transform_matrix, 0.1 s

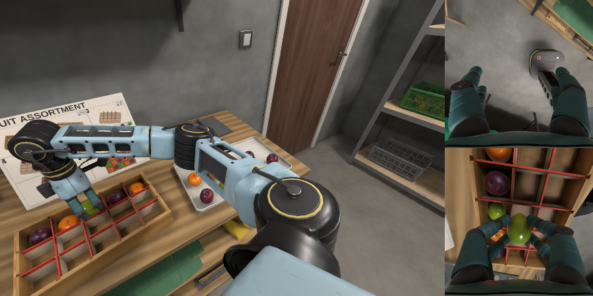R 556 -180 118, 1 -2 -100, -97 24 -1, 23, tips 19 -19 131, 19 20 131, -19 23 131, -19 -22 131. L 321 385 296, 0 0 -100, 0 -100 0, 112, tips 19 66 131, 19 -66 131, -19 -66 131, -19 66 131. Base. Head -62 38. Camera 93 -76 556, 36 -70 -61, -89 -46 0
right matrix: -0.244 -0.970 0.010 0.556 -0.970 0.244 -0.019 -0.180 0.016 -0.015 -1.000 0.118; gripper: 0.023; thumb: 0.019 -0.019 0.131; index: 0.019 0.020 0.131; middle: -0.019 0.023 0.131; ring: -0.019 -0.022 0.131
left matrix: 1.000 0.000 -0.002 0.321 0.000 -1.000 -0.001 0.385 -0.002 0.001 -1.000 0.296; gripper: 0.112; thumb: 0.019 0.066 0.131; index: 0.019 -0.066 0.131; middle: -0.019 -0.066 0.131; ring: -0.019 0.066 0.131
base: 0.000 0.000 0.000
head: -1.089 0.660

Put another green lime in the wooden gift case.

right matrix: -0.327 -0.945 0.010 0.578 -0.945 0.327 -0.005 -0.110 0.002 -0.011 -1.000 0.117; gripper: 0.008; thumb: 0.019 -0.013 0.129; index: 0.019 0.009 0.127; middle: -0.019 0.009 0.127; ring: -0.019 -0.009 0.127
left matrix: 1.000 0.000 -0.002 0.321 0.000 -1.000 -0.002 0.385 -0.002 0.002 -1.000 0.296
head: -1.086 0.660
